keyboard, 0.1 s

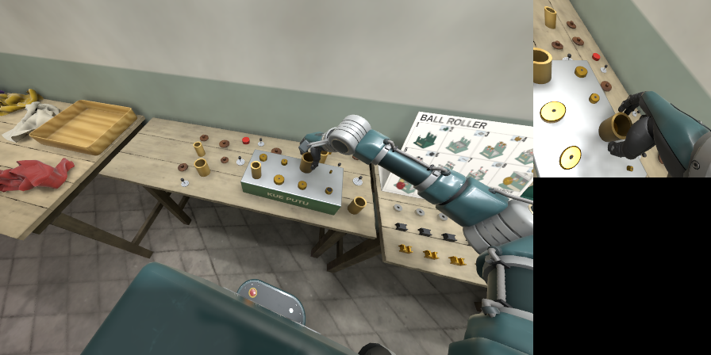R 149 484 417, 0 100 0, -29 0 96, 60, tips 15 10 125, 24 84 126, 7 85 126, -10 40 61, -21 39 55. Base. Camera 619, 0 82 57, 100 0 0

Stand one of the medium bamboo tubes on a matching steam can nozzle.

> r7
